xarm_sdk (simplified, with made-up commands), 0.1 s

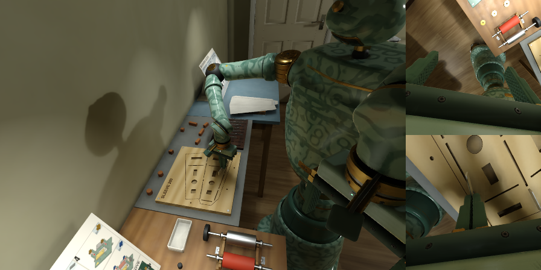R 352 -244 70, -1 0 -100, 52 -86 0, 2. L 451 291 443, 0 0 -100, 0 -100 0, 110. Base. Camera 678 357 762, -30 -74 -60, -90 43 -8
right.set_servo_cartesian([352.4, -243.8, 69.8, -180.0, 0.5, 31.1])
right.set_gripper_position(13)
left.set_servo_cartesian([450.9, 290.8, 443.1, -180.0, 0.0, 0.0])
left.set_gripper_position(850)
base.move(0.0, 0.0, 0.0)

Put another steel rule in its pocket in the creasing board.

right.set_servo_cartesian([371.3, -222.3, 67.4, -180.2, -0.2, 39.6])
right.set_gripper_position(0)
left.set_servo_cartesian([450.7, 290.8, 443.1, -180.0, 0.0, 0.0])
base.move(0.0, 0.3, 0.0)
